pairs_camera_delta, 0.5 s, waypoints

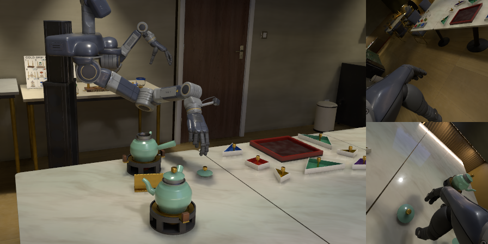R 67 105 1450, -5 96 27, 26 28 -92, 68, tips 15 5 124, 24 88 125, 6 89 125, -10 40 65, -22 39 58. L -138 -363 2259, -4 96 27, -100 -4 2, 96, tips 15 12 123, 21 -106 124, 4 -106 125, -13 -107 122, -28 -104 102. Base. Camera 606, 3 -96 -27

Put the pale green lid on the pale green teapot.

R: position x=+23 y=+51 z=+12 rotation rx=+0.1 ry=-1.2 rz=-1.4 grip=+1 thumb thumb_x=+0 thumb_y=+0 thumb_z=+0 index index_x=+0 index_y=+0 index_z=+0 middle middle_x=+0 middle_y=+0 middle_z=+0 ring ring_x=+0 ring_y=+0 ring_z=+1 little little_x=+0 little_y=+0 little_z=+1 | L: position x=+0 y=+0 z=-1 | base forward=+0 left=+0 turn_left=+0.0
